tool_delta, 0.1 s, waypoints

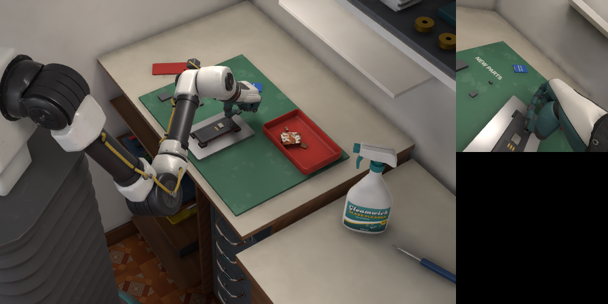R 18 1234 1301, -5 100 7, 72 -1 70, 5, tips 18 33 106, 18 59 108, 7 45 63, -10 42 56, -22 41 51. Base. Camera 2172, -1 73 68, 100 1 0

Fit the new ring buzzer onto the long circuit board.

R507477502500503513495t500503498i501496498m500499501r500500500l501499501 B500500500
